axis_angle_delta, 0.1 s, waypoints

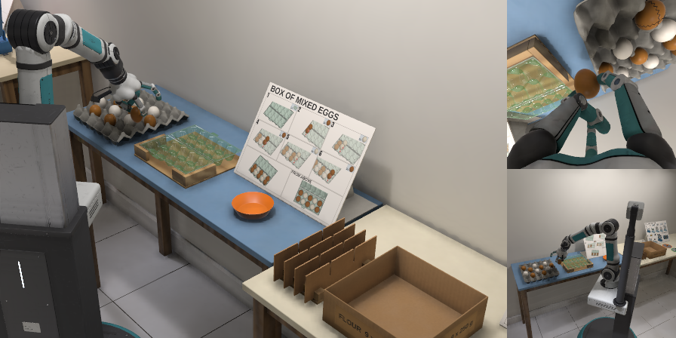R 565 -106 131, 44 -20 -88, 79 -37 48, 104, tips 0 28 100, 26 -8 151, 45 61 146, -45 61 146, -26 -8 151. Base. Camera -1527 -776 1137, 86 12 -50, 14 -99 0

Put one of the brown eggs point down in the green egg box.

position: -0.7 -1.9 0.3; rotation: -0.03 0.00 1.00 4.3; gripper: 10.3; thumb: 0.0 0.0 0.1; index: -0.8 0.0 -0.2; middle: 0.0 0.1 0.0; ring: 0.0 0.1 0.0; little: 0.8 0.0 -0.2
base: -0.1 0.0 0.0
